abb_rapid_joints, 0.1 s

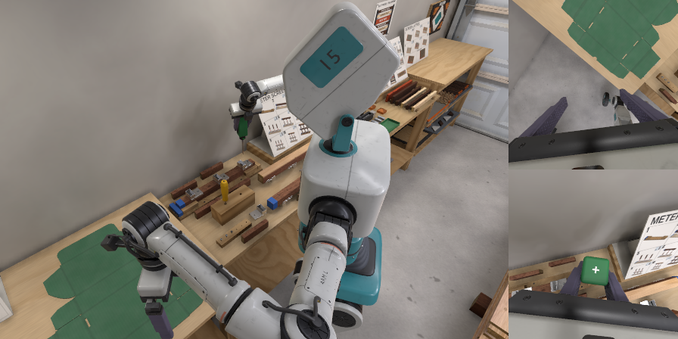R joints 115 61 -111 110 -107 91 -82, 505 -396 270, 31 -38 -87, -77 -63 0, 42. L joints 4 109 14 105 114 -101 38, 346 455 358, 0 0 -100, 33 -94 0, 128. Torso joints 357. Base. Camera 63 718 1020, 25 -72 -64, -95 -32 -1
T_ROB_R: MoveAbsJ [115.0,61.1,-110.7,110.1,-107.5,91.0,-82.3], vmax, fine, tool0;
T_ROB_R: g_MoveTo 41.9;
T_ROB_L: MoveAbsJ [3.8,109.5,13.8,104.7,113.6,-101.2,38.3], vmax, fine, tool0;
T_ROB_L: g_MoveTo 128.0;
Set_torso [356.9];
Set_base [0.0,0.0,0.0];

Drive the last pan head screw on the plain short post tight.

T_ROB_R: MoveAbsJ [114.2,62.9,-111.9,110.7,-109.4,92.9,-77.3], vmax, fine, tool0;
T_ROB_R: g_MoveTo 31.8;
